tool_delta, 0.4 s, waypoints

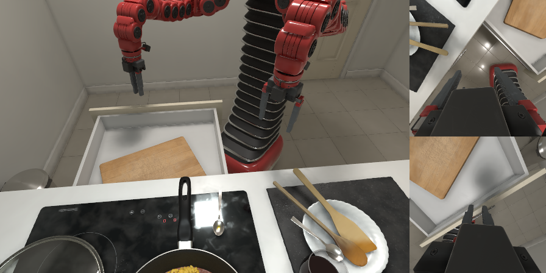R -278 547 806, -4 100 -9, -83 1 56, 20. L 201 469 526, 0 100 0, -76 0 65, 80. Camera 756, -1 71 71, 100 2 0

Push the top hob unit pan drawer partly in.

R499528536502515486480 L501500500500500500500
